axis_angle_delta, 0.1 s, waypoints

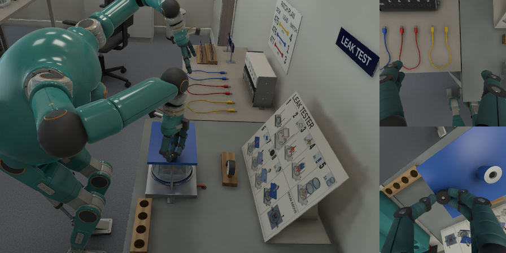R 436 -313 171, 0 0 -100, 48 88 0, 20, tips 0 -20 145, 12 18 146, -12 18 146. L 502 220 220, 39 -4 -92, -8 -100 0, 126, tips 0 84 140, 12 -83 142, -12 -82 141. Base. Camera 437 -1021 775, 5 81 -58, 100 -2 6

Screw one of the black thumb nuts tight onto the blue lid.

right position: 0.1 0.1 0.1; rotation: 0.34 0.05 -0.94 0.6; gripper: 1.9; thumb: 0.0 0.0 0.0; index: 0.0 0.1 0.0; middle: 0.0 0.1 0.0
left position: 0.0 0.0 0.0; thumb: 0.0 0.1 -0.1; index: 0.0 -0.1 -0.1; middle: 0.0 0.0 0.0
base: 0.0 0.0 0.0
